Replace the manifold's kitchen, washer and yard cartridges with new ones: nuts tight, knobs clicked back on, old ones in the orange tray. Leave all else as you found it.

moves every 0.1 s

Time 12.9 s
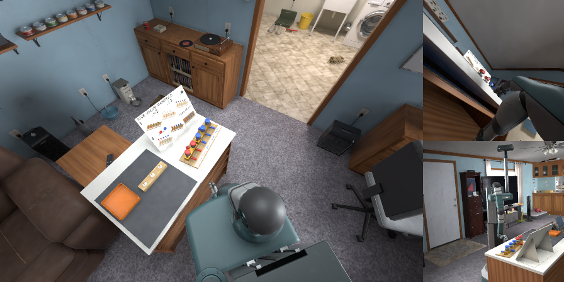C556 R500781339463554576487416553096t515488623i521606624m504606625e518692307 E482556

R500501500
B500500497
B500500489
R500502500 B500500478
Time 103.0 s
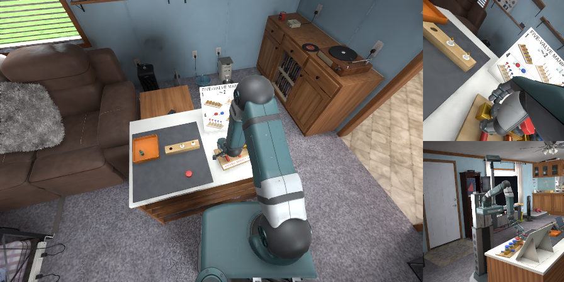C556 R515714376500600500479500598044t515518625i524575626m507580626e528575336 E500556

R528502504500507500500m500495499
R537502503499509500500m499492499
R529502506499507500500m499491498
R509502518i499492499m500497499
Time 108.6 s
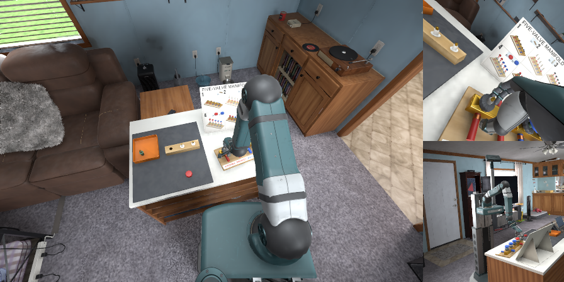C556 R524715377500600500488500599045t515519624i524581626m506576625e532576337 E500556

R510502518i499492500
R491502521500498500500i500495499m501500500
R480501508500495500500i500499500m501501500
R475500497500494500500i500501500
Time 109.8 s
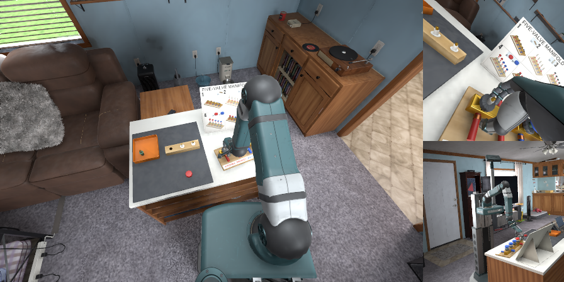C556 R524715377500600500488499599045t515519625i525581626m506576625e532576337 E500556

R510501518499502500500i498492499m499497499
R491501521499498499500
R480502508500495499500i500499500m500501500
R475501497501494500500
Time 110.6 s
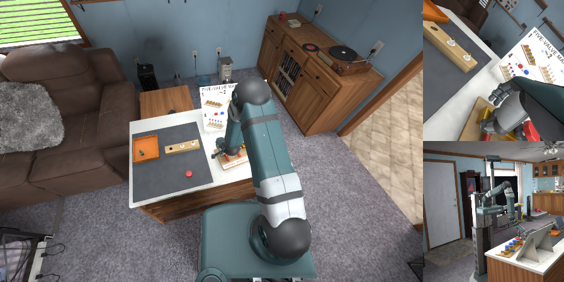C556 R513715376500600500477500597041t516519625i524575625m506575625e526576336 E500556

R520500493500505500500
R531502504500508500500t499500500
R538503503500509500500m499494499
R530502506499507500500m499492499
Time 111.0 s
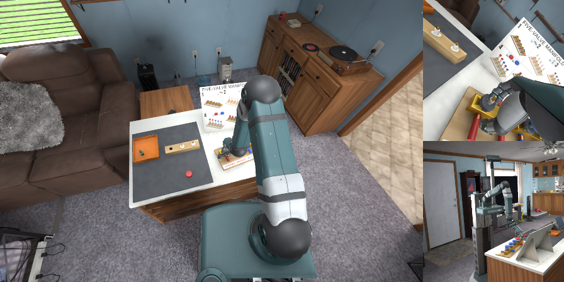C556 R524715377500600500487500599045t515518625i525581626m506576625e532576337 E500556

R510501518499503500500
R491501521500498500500i499494499m500499500
R480502508500495500500i500499500m500501500
R475501497500494500500
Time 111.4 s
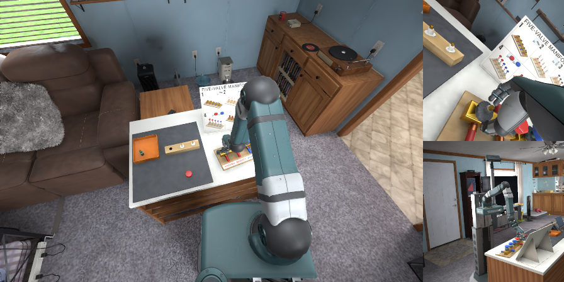C556 R520715382500600499484501599043t512516625i524574625m506575625e532577338 E500556

R472500497500494500500
R476501492501494500500t504504500
R486502479501496500500t504505500
R503501478500500500500t501501500
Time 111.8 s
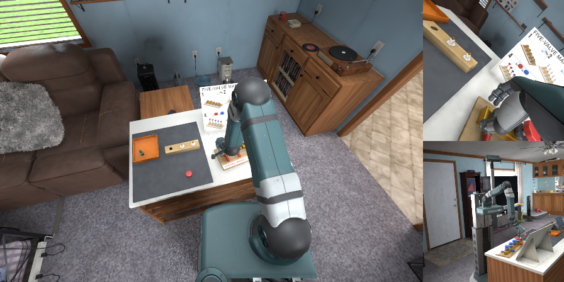C556 R513715376500600500477500597041t516519625i524575626m506575625e526577337 E500556

R520500493500505500500
R531501504500508500500
R538502503499509500500m499494499
R533502499499508500500m499492499
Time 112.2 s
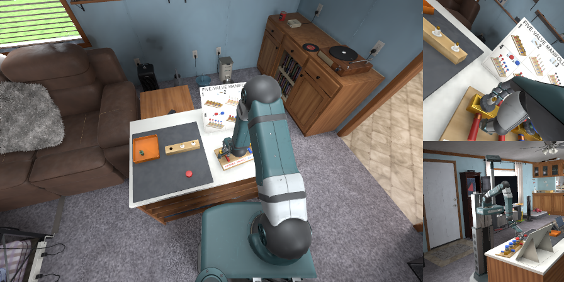C556 R524715377500600500487500599046t516519625i526582626m506576625e532576337 E500556

R519502497i497492499m500496499
Ri498492499m500499500
Ri499495499m500501500
Ri500495499
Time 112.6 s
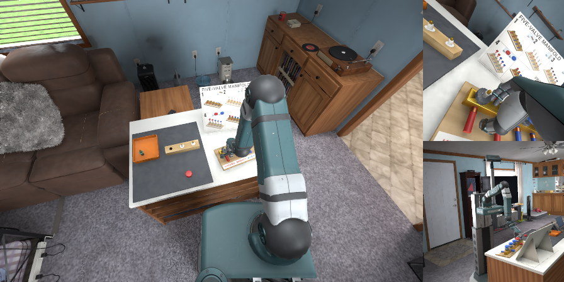C556 R527715377500600500489500599042t516518625i523576625m506575625e535576338 E500556

R498501507
R492501521500499500500i500497500
R484501522500497500500
R478500507500495500500i500502501
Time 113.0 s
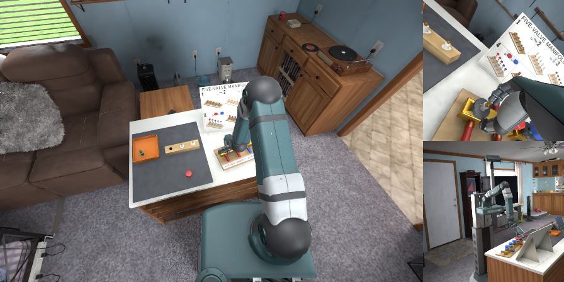C556 R522716383500600499486501599041t514518625i523572625m506575625e533577338 E500556

R474500496501494500500i500503501
R472500497501493500500
R476501492500494500500t503504500
R487502479500496500500t502504500
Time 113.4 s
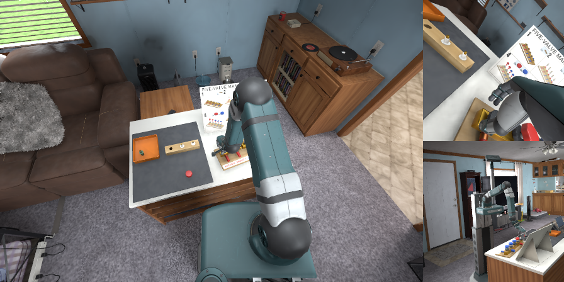C556 R513715379500600500478500597042t515518625i523575626m506575625e527577337 E500556

R504501477500500500500
R520500492500505500500
R531501504500508500500t499500500
R538502504500509500500m498493499
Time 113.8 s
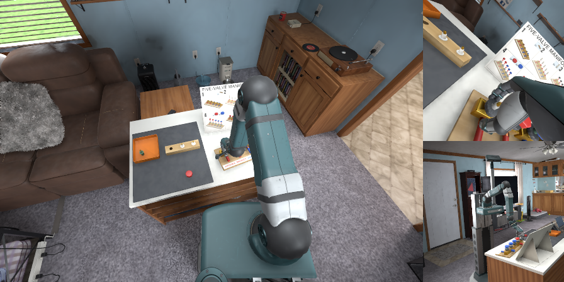C556 R521715377500600501484499599046t515519625i525580626m507580626e530576337 E500556

R531502502499507500500i500498499m498491498
R513502507t500499500i498492499m500496499
R493501509500499500500i499493499m501500500
R480501504500495500500i500498500m500501501
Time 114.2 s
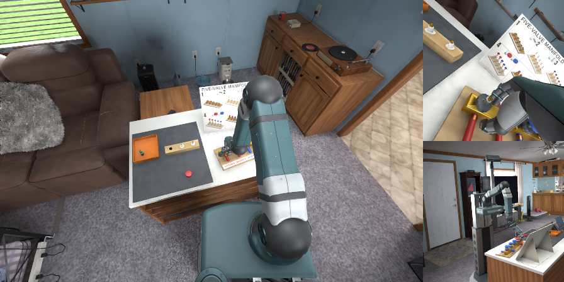C556 R523715380500600500486500599041t515518625i523574625m507574625e533577338 E500556

R480501499501488495500i500501500
R488501497504479488500m500501500
R493502497508471481500
R495503496512465476500
